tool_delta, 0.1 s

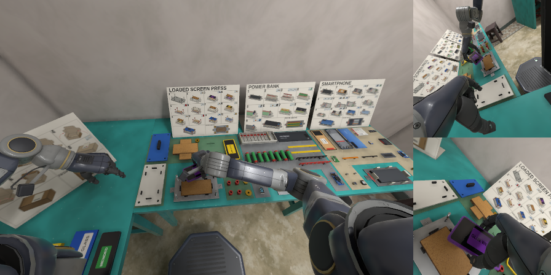R -31 571 304, 0 100 0, -43 0 90, 65, tips 15 7 124, 24 87 126, 6 87 125, -10 43 55, -22 42 51. L -367 496 223, 1 100 0, -97 1 -26, 54, tips 15 0 124, 15 -94 125, 6 -44 74, -10 -40 66, -21 -40 59. Base. Camera 666, 0 76 65, 100 0 0

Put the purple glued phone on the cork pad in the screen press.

R518481500501500519485t501521499i499489500m500489499r500500500l500500500 L500500500500500500501i500500500m500500499r500500499l500500500 B500500500
